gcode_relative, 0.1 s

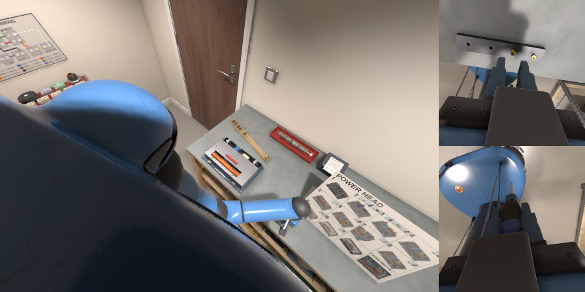R 140 -219 797, 0 0 -100, -9 -100 0, 30. L 391 -67 888, 0 0 -100, -2 -100 0, 22. Base. Head 44 56. Camera 81 51 1728, 40 39 -83, 70 -72 0

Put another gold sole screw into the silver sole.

T1 G91 G1 X0.0 Y0.0 Z0.0 A0.0 B0.0 C0.0 S0.1
T2 G91 G1 X2.5 Y-0.2 Z-11.2
